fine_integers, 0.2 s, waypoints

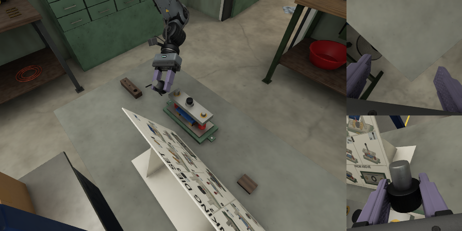R 152 -504 147, 86 -19 -48, -36 -89 -29, 44. L 453 -10 222, 9 -13 -99, -97 20 -11, 94. Base. Camera 643 -398 627, -60 -9 -79, -8 100 -5
15239,-50403,14709,-25447,7316,-15731,4360,45253,-977,22198,19618,-24177,2493,9400,0,0,0

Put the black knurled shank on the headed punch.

16425,-46967,15859,-25042,6173,-18363,3364,45200,-924,22173,19620,-24177,2481,9400,-1,4,-2
